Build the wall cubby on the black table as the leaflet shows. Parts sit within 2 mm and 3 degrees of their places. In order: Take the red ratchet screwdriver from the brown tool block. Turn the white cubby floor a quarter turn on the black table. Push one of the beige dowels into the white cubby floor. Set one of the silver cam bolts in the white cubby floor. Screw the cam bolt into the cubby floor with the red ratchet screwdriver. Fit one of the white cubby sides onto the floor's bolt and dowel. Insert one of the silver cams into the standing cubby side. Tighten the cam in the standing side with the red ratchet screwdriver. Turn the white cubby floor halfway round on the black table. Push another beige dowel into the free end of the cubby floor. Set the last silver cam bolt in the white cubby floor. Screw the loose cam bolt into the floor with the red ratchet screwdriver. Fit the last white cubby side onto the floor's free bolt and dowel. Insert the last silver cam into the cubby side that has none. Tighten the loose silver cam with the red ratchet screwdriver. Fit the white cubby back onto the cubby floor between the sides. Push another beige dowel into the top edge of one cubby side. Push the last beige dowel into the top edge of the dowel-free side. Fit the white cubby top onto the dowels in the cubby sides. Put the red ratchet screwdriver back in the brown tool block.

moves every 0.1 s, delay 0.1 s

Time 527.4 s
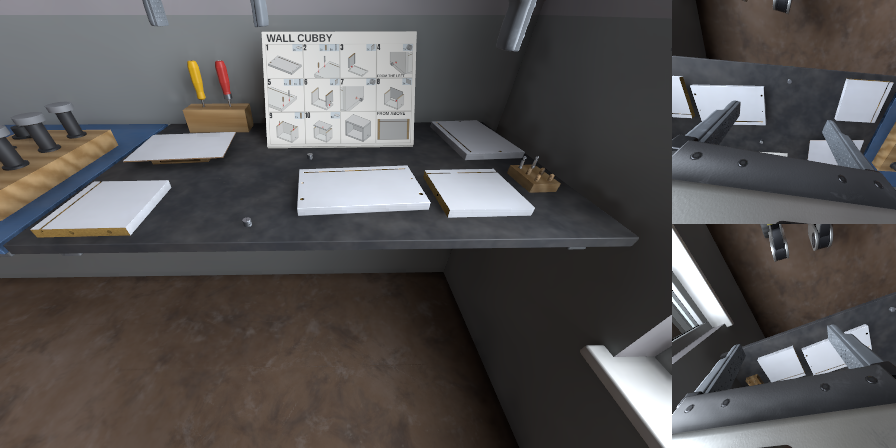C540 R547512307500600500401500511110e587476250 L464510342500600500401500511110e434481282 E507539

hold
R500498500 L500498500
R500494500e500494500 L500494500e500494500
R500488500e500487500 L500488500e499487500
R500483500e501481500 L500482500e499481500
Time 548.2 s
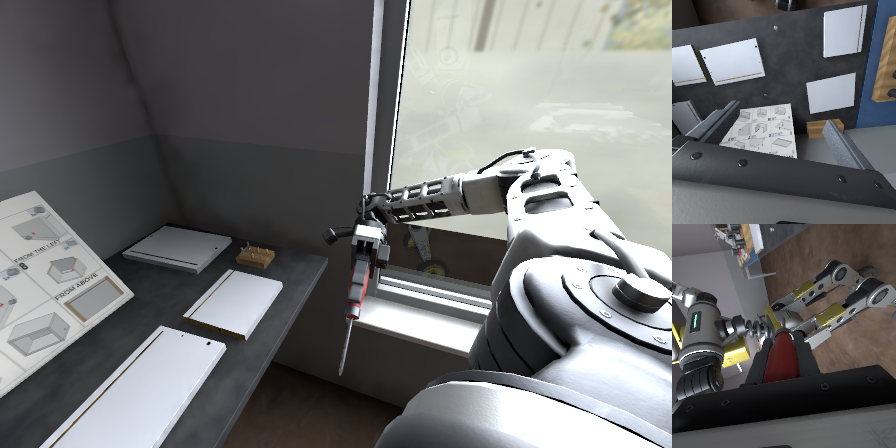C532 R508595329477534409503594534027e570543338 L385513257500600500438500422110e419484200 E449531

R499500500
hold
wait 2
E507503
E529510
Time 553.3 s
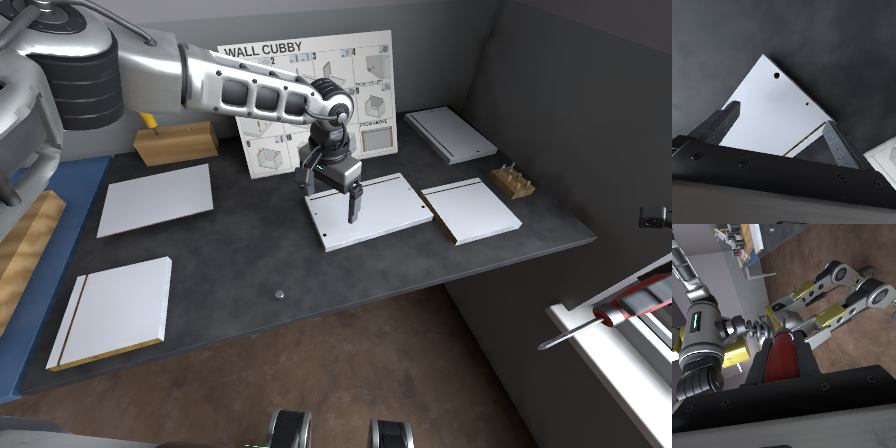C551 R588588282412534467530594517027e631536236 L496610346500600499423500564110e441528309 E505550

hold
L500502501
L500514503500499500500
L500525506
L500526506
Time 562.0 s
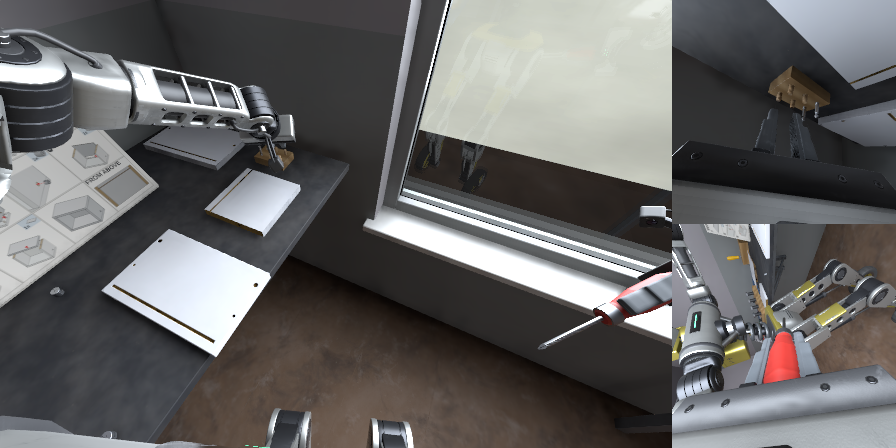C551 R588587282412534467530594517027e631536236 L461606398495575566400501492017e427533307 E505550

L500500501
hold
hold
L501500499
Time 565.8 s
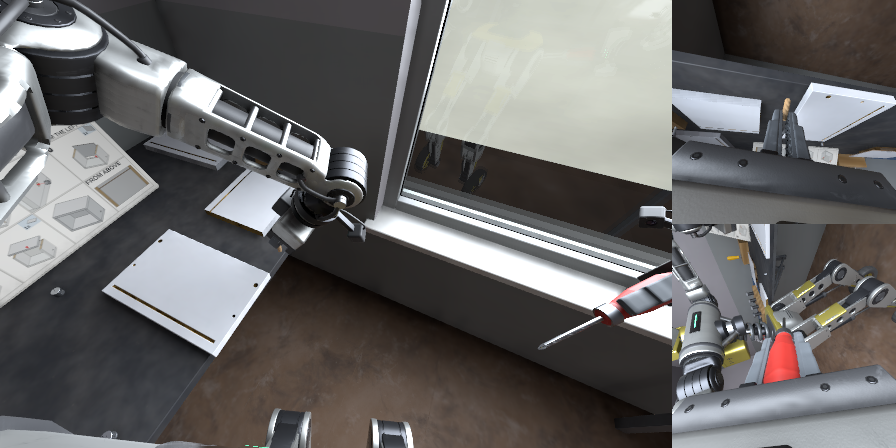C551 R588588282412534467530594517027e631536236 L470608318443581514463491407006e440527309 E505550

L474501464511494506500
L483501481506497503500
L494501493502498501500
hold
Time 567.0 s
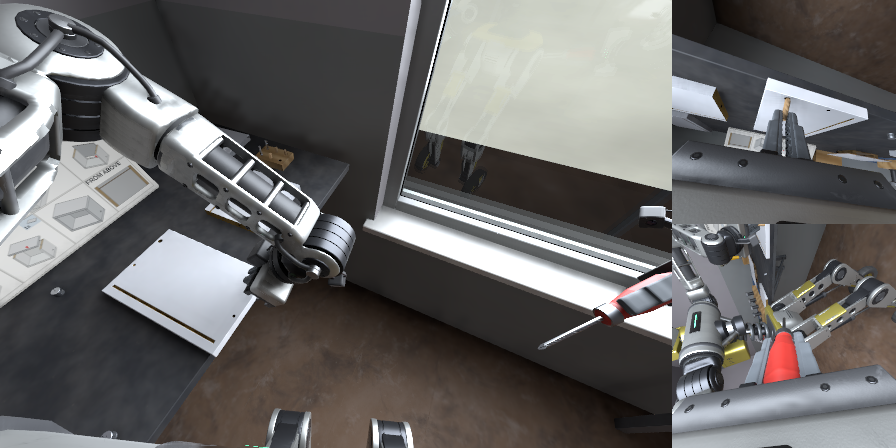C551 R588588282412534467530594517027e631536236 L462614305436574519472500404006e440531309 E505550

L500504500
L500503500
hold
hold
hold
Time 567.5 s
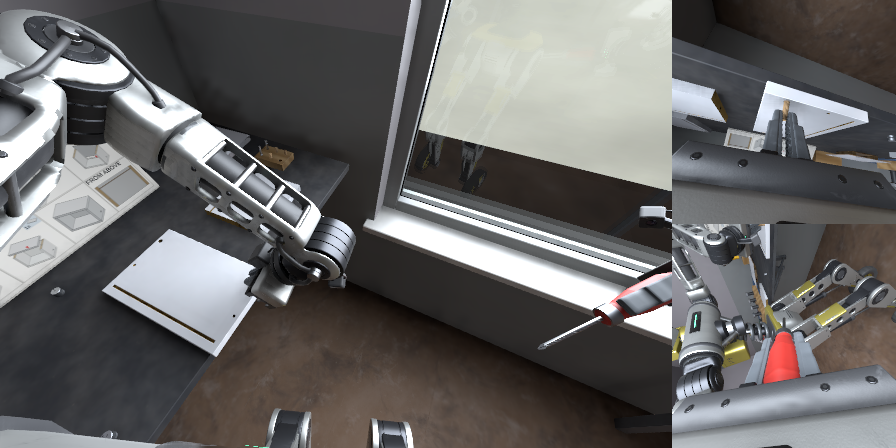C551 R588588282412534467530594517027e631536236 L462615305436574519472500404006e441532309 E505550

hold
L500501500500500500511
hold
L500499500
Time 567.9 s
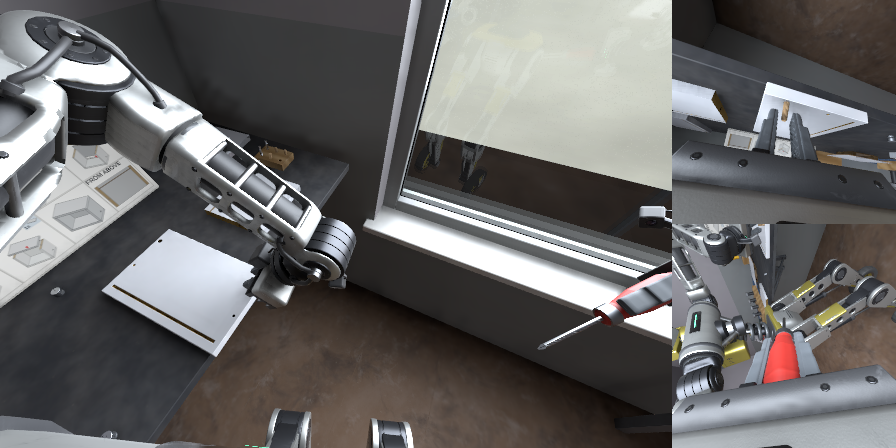C551 R588588282412534467530594517027e631536236 L462615305436574519472500404017e441532309 E505550

L500488500
L500478500
L500478500499500498500
L500485499498499494500
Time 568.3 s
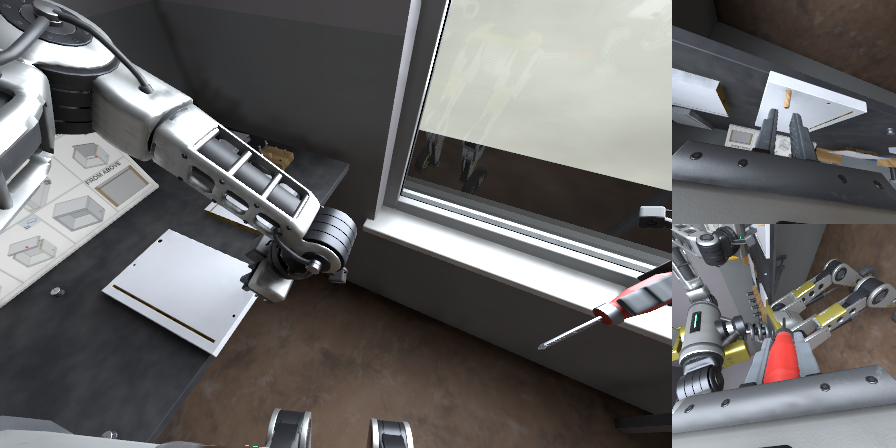C551 R588588282412534467530594517027e631536236 L462611305436574519472500404017e440529309 E505550

L500494500497496484500
L499501500495493474483e445491487
L500503500493491467500
L501503499492490465500
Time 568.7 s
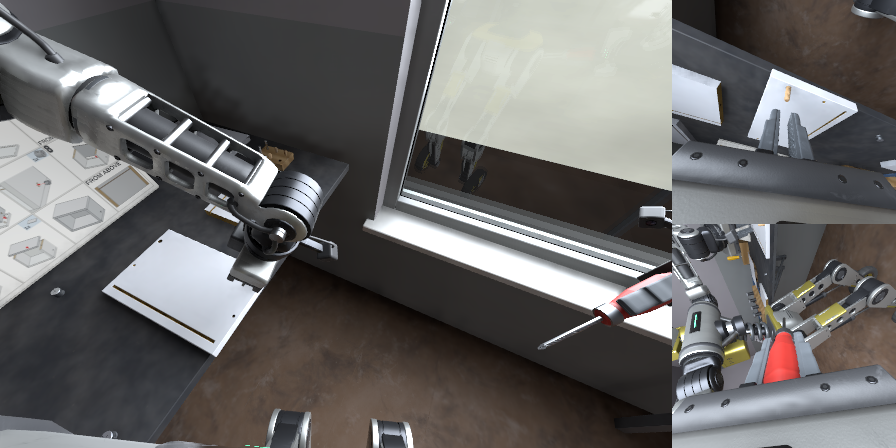C551 R588588282412534467530594517027e631536236 L462608305458590511479502402000e425525306 E505550

L502502500493491469500
L502500501495493475500
L501500500497496485500
L500500500
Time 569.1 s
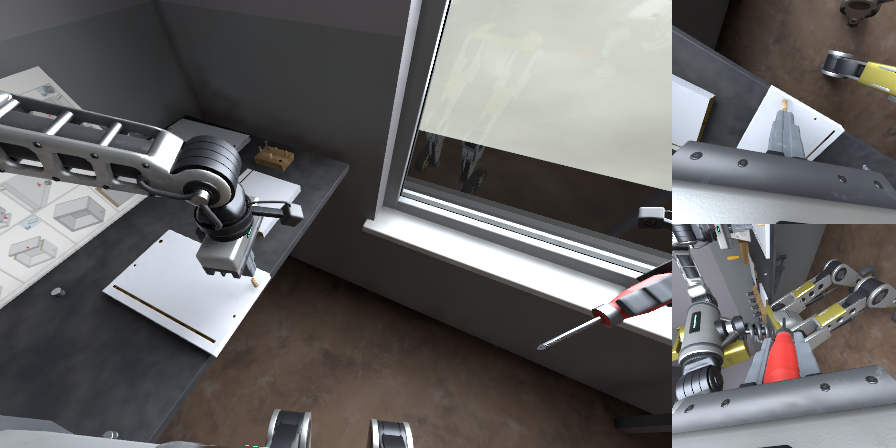C551 R588588282412534467530594517027e631536236 L463608305498600501491500400000e399528292 E505550

hold
hold
L499505500
L499510499
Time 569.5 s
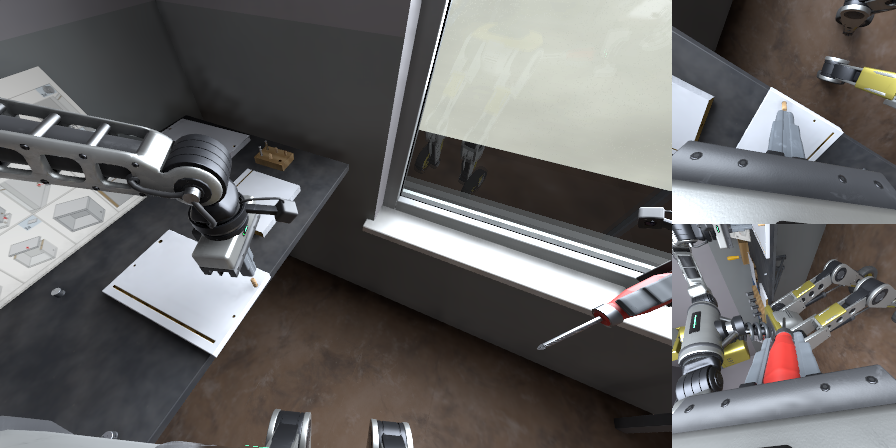C551 R588588282412534467530594517027e631536236 L463608305500600500491500400000e397528290 E505550

L500513499
L500513500
L500513500
L500512500
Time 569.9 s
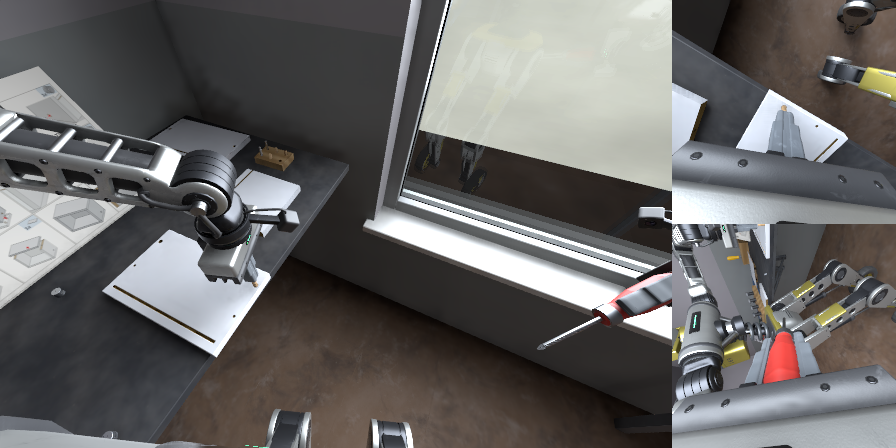C551 R588588282412534467530594517027e631536236 L463613305500600500491500400000e397531291 E505550

L500512500
L500515500
L500513500
hold
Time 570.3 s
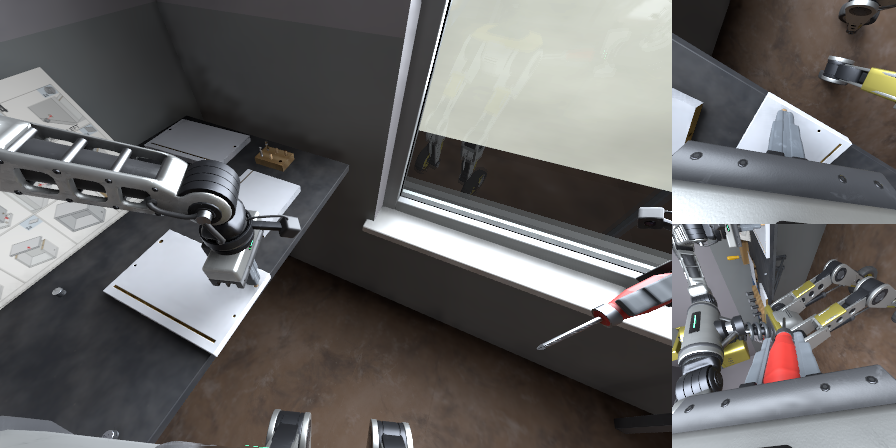C551 R588588282412534467530594517027e631536237 L463616305500600501491500400000e398533292 E505550

hold
L500498500e500494500
L500484502e499489498
L499471512500504501500
L498468526501509503517
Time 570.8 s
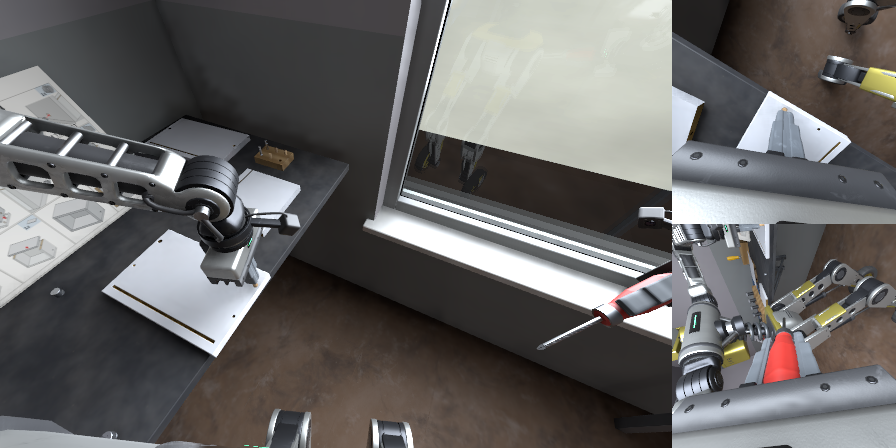C551 R588588282412534467530594517027e631536236 L463613305500600500491500400000e398530291 E505551

L496479545502515506500
L493492559503520508500
L491498565505523509500e522496515
L490499566506525509500e522497514
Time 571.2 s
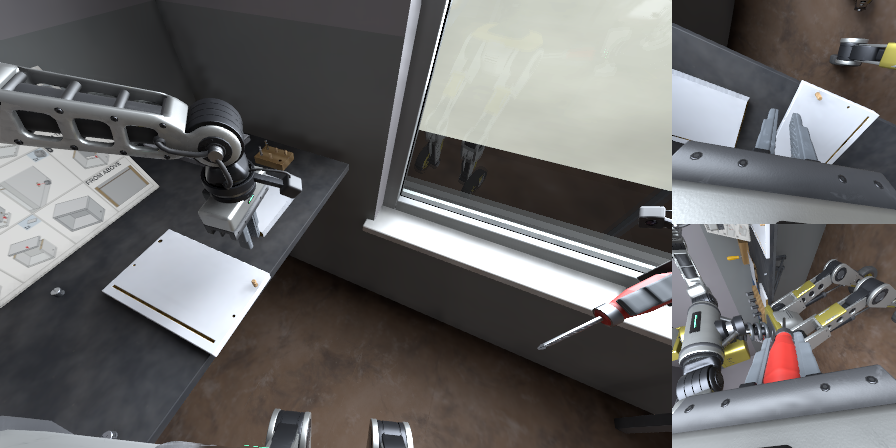C551 R588588282412534467530594517027e631536236 L461604322492600503471501404017e402526294 E505550

L490498567508527509500e522499513
L489499568509528509500e520501511
L487499569511529509500e515504508
L487498569514530508500e511505506
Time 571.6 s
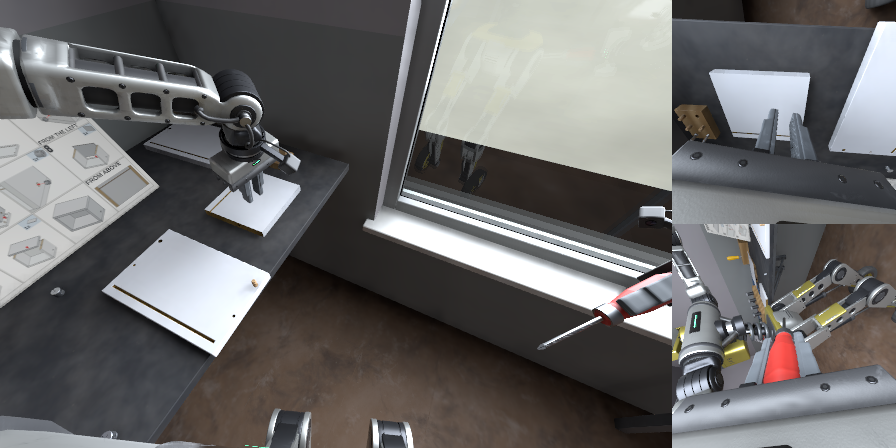C551 R588588282412534467530594517027e631536236 L456604351483597517437503422017e411525300 E505550

L488499569516531508500
L489501569517530509500
L490502569518529509500
L491502566518528509500
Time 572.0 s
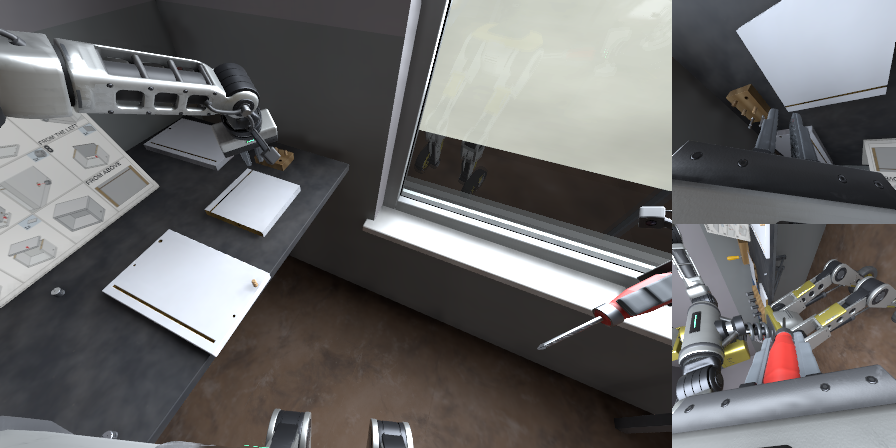C551 R588588282412534467530594517027e631536236 L451603376484590540412506452017e416529303 E505550

L493502554516522508500
L496502539512516506500
L498502520507509503500
L499501507
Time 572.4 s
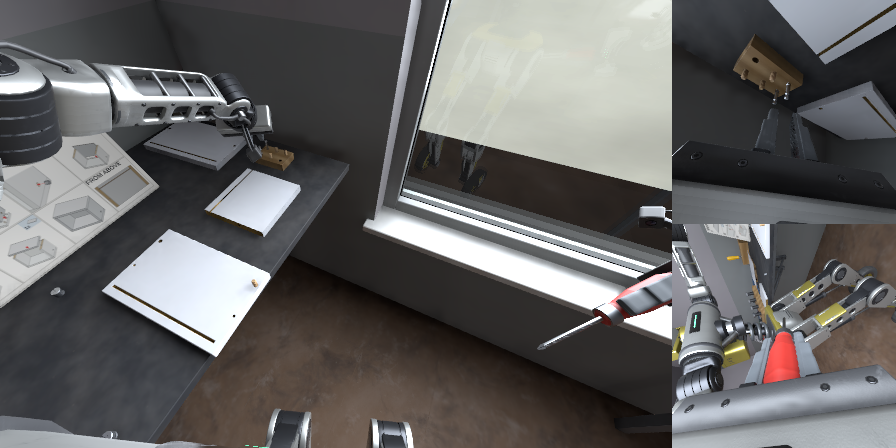C551 R588588282412534467530594517027e631536236 L447604402493576565401500489017e422536305 E505550

hold
hold
hold
hold
L500510500
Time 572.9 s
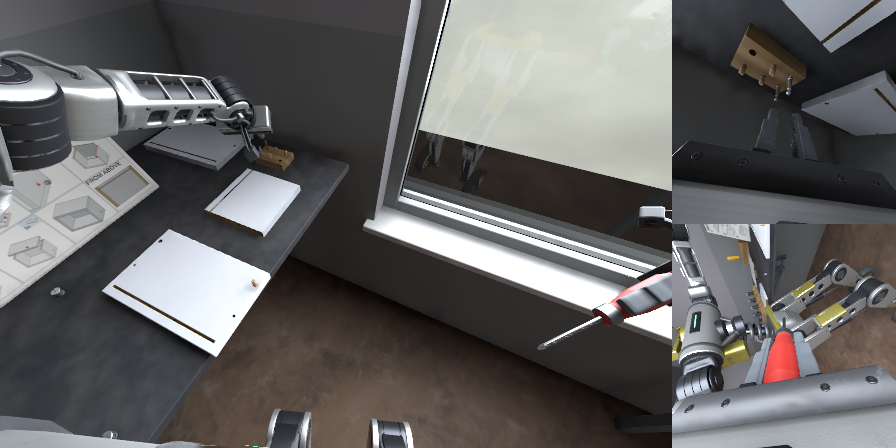C551 R588588282412534467530594517027e631536236 L447604404494574567400500491017e423537306 E505550

L500518500
L500520499
L500514500
L500512500
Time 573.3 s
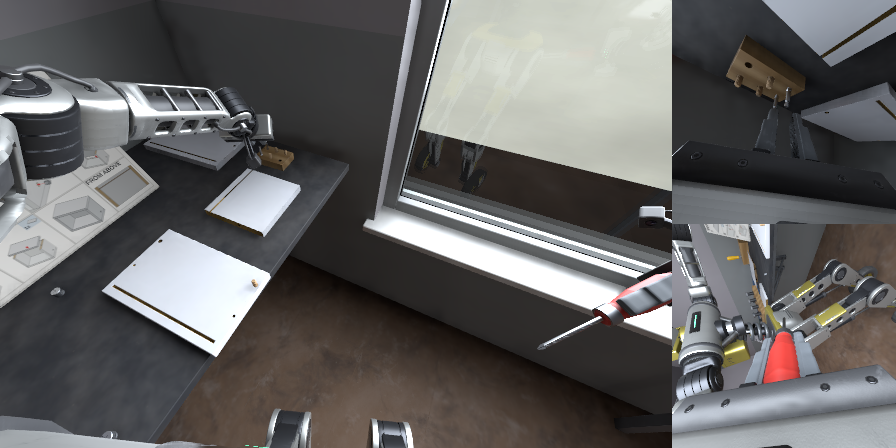C551 R588588282412534467530594517027e631536236 L447610404494574567400500491017e424541306 E505550

L500511500
hold
L500502500
hold
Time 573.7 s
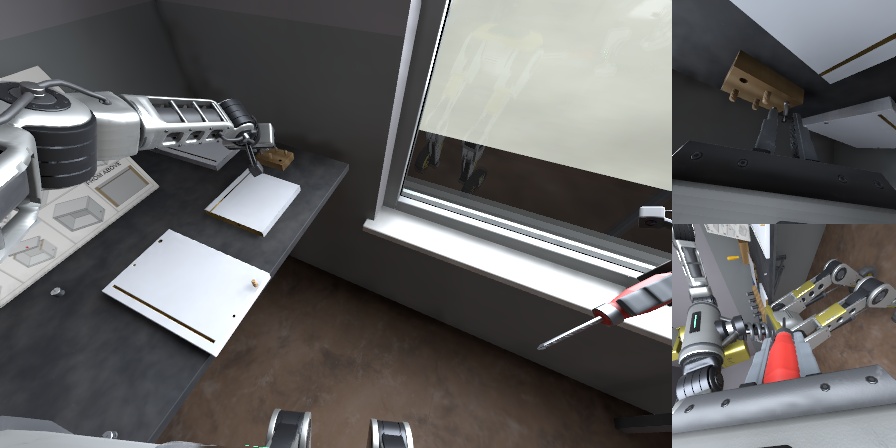C551 R588588282412534467530594517027e631536236 L447614404494574567400500491017e426544306 E505550

L500500500500500500483
hold
hold
hold
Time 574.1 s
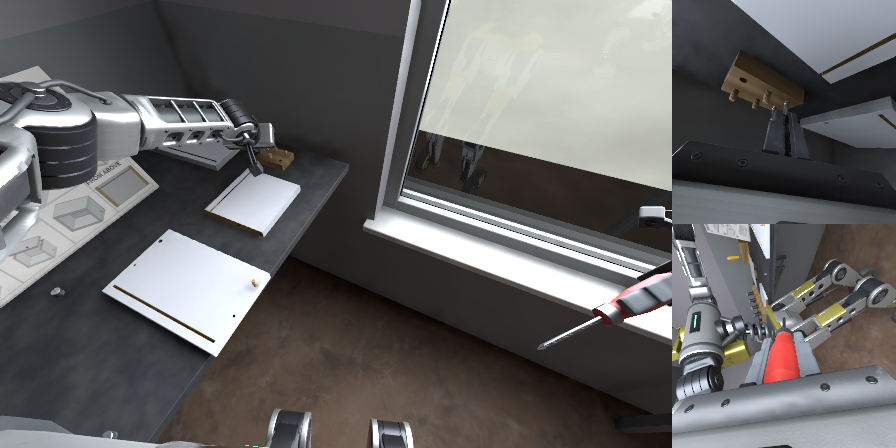C551 R588588282412534467530594517027e631536236 L447614404494574567400500491005e426544306 E505550

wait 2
L500495500
L500489500
L500485500
L500485500
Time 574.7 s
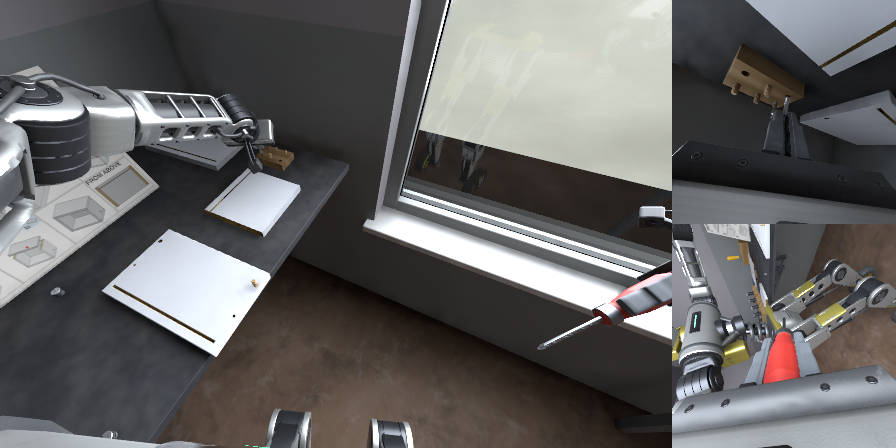C551 R588588282412534467530594517027e631536236 L447611404494574567400500491005e425542306 E505550

L500481500
L500479500
L500485500
hold
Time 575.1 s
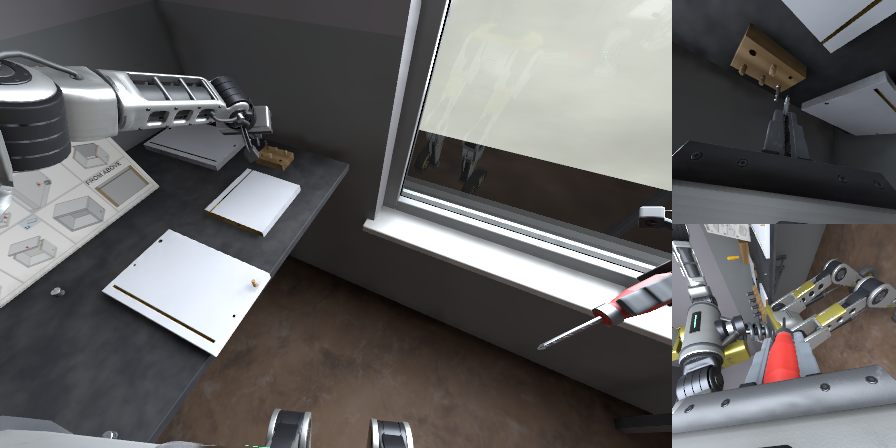C551 R588588282412534467530594517027e631536236 L447604404494574567400500491005e423538306 E505550

hold
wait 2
B499500501
B495500508
B485500521
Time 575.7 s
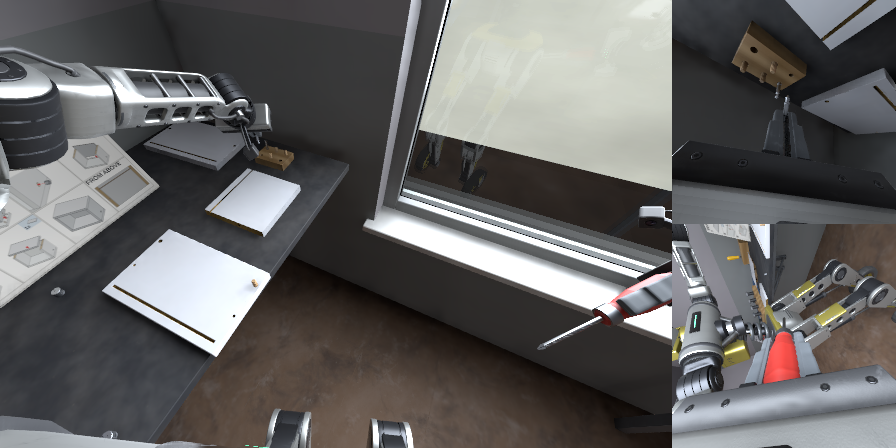C551 R588588282412534467530594517027e631536236 L447603404494574567400500491005e422537305 E505550

B474499537
R499499499 L498499498 B465498551
R499499500 L498499498 B458498562
B452497569
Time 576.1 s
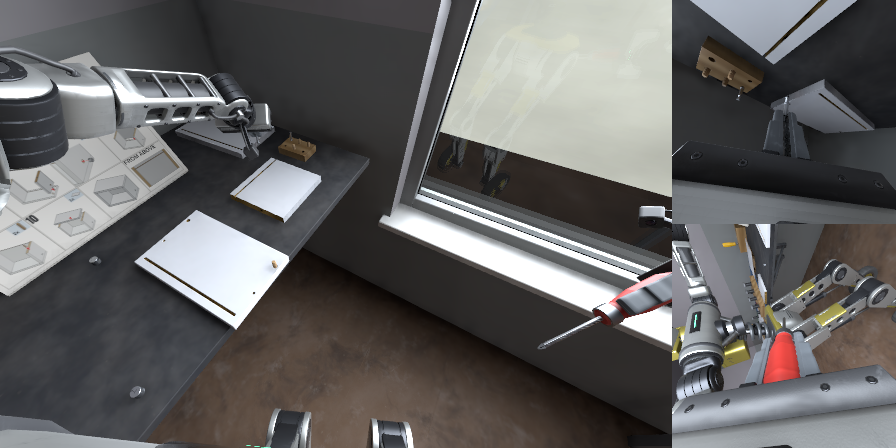C551 R588588282412534467530594517027e631536236 L446603404494574567400500491005e422537305 E505551

L498499500 B450497572
B450497572
B453497569
B458497562
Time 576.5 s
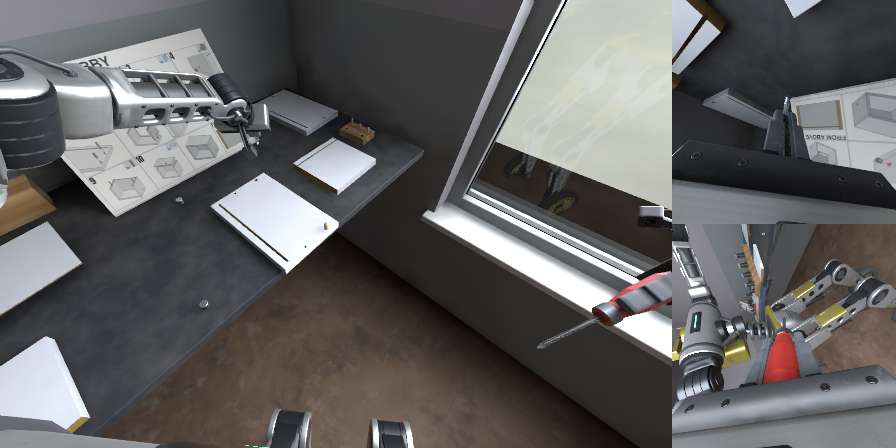C551 R588588282412534467530594517027e631536237 L446603404494574567400500491005e422537305 E505550

L501500500 B465498551
L502500500 B474499538
L502501501 B484499523
R501500500
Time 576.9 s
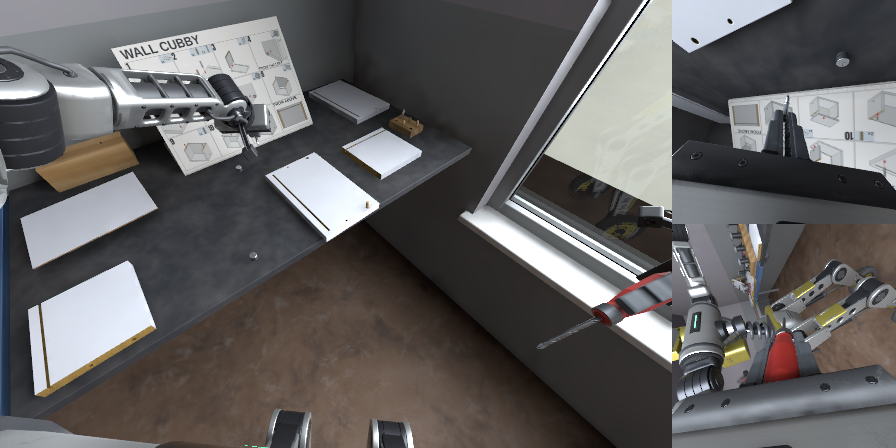C551 R588588282412534467530594517027e631536237 L446603404494574567400500492005e422537306 E505550

L503501501
hold
R500500500
hold
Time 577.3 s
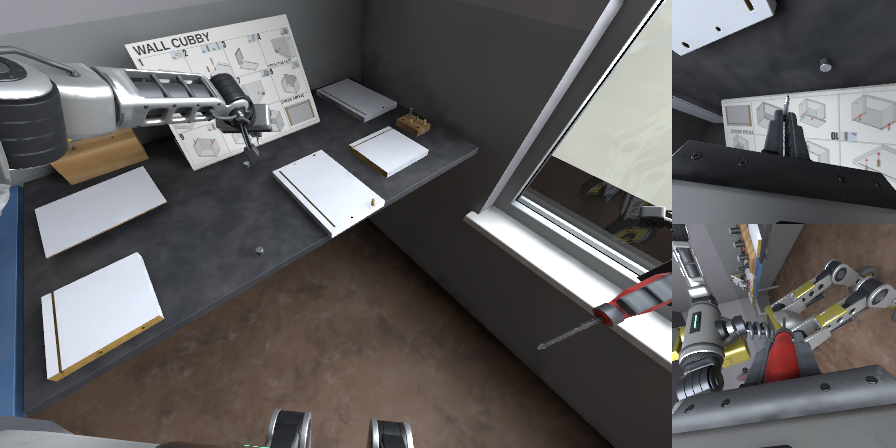C551 R588588282412534467530594517027e631536236 L447603404494574567400500491005e422537305 E505550

hold
hold
L512501488
L525502476
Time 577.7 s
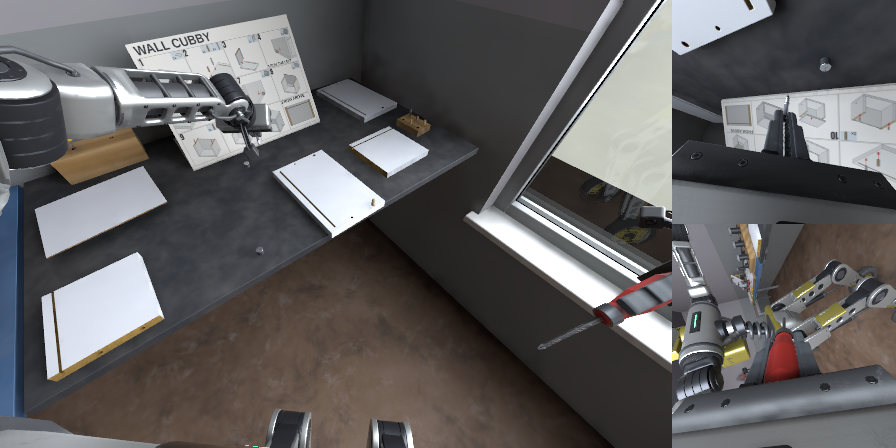C551 R588588282412534467530594517027e631536236 L447603404494574567400500491005e422537305 E505550

L537502466
L543503460
L546503457
L546503457499499500500
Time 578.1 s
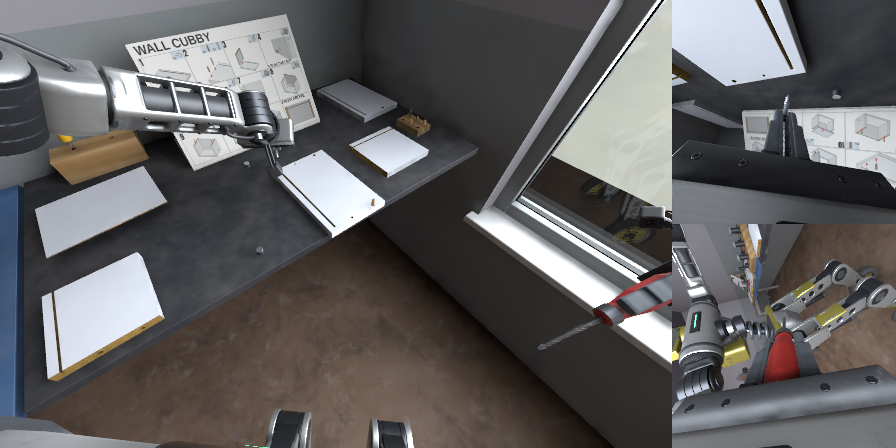C551 R588588282412534467530594517027e631536236 L463604389494574567400500491005e421533305 E505550

L546503458
L546504458
L546504457
L546503457
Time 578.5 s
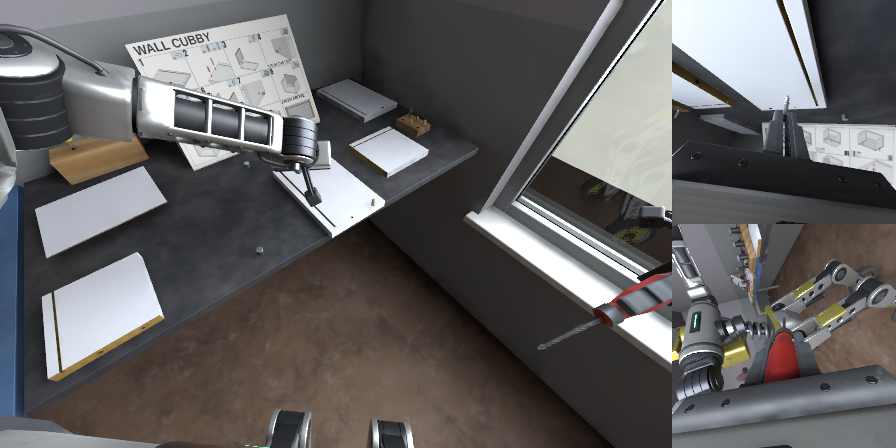C551 R588588282412534467530594517027e631536236 L483605371493574567400500490005e427532307 E505550

L546503457
L544503459500499500500
L537503465
L529502473
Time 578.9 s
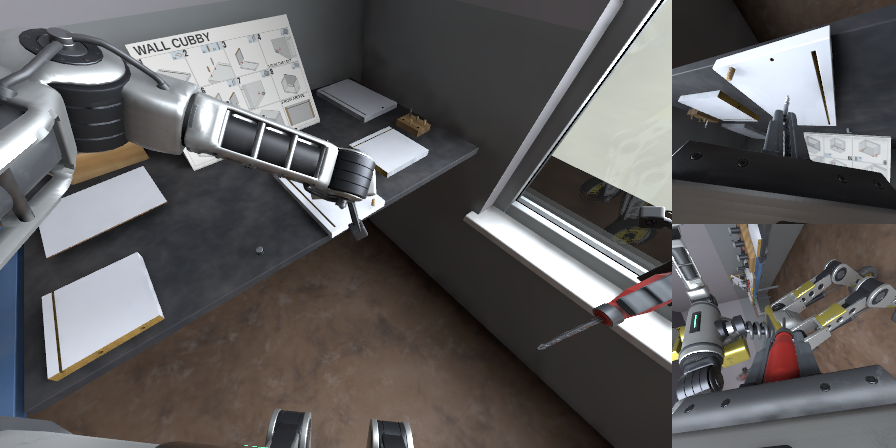C551 R588588282412534467530594517027e631536236 L500606355493574567401500490005e440534309 E505550

L516501486
L505501495
hold
hold
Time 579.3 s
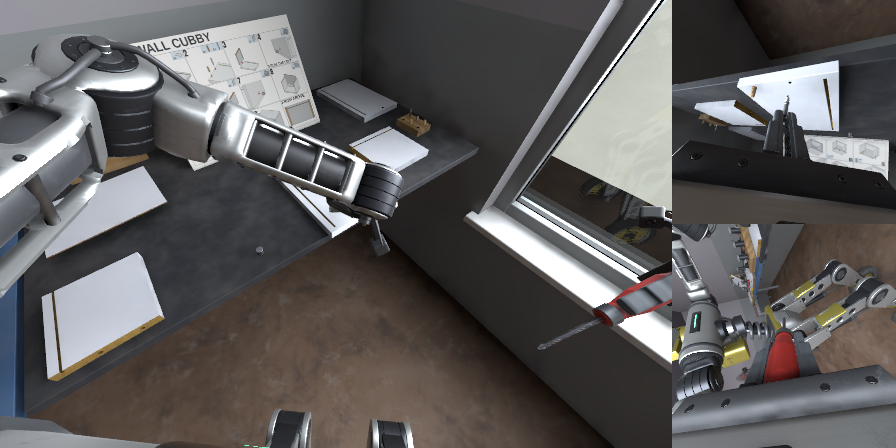C551 R588588282412534467530594517027e631536236 L509607348493574567401500490005e447536309 E505550

hold
hold
L500500501
hold
L500500501
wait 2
